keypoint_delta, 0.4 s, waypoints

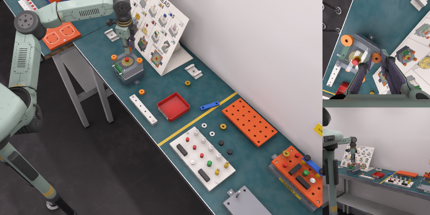R -174 1026 1015, 0 100 0, 35 0 94, 23. Base. Camera 1144, -2 83 56, 100 3 0

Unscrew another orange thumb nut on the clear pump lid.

R500500501495499486506499514 B500500500
